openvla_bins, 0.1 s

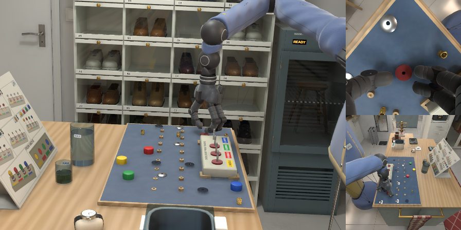R 118 54 1845, -4 96 29, 63 25 -73, 33, tips 0 -29 159, 15 27 160, -15 27 160. Camera 610, 4 -96 -29

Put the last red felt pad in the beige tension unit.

128 132 130 128 128 128 54 128 128 128 128 128 128 128 128 128
